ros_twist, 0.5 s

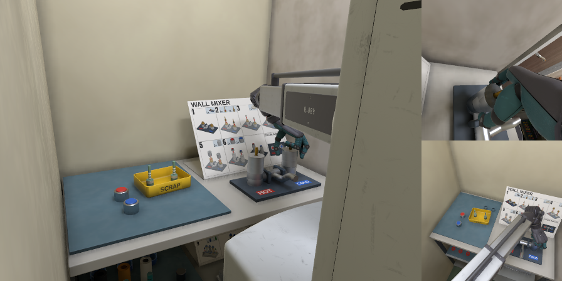R 651 -318 100, 0 1 -100, -59 -81 0, 69, tips 15 6 122, 24 90 123, 6 89 123, -8 31 78, -18 32 69. Base. Camera -147 353 433, 88 -39 -28, -40 -92 2

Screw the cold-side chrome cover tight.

twist: {linear: {x: 0.000, y: 0.004, z: 0.000}, angular: {x: 0.00, y: -0.01, z: 1.85}}
gripper: {position: 0.069}
thumb: {thumb_x: 0.000, thumb_y: 0.000, thumb_z: 0.000}
index: {index_x: 0.000, index_y: 0.000, index_z: 0.000}
middle: {middle_x: 0.000, middle_y: 0.000, middle_z: 0.000}
ring: {ring_x: 0.000, ring_y: 0.000, ring_z: 0.000}
little: {little_x: 0.000, little_y: 0.000, little_z: 0.000}
cmd_vel: {linear: {x: 0.000, y: 0.000}, angular: {z: 0.000}}
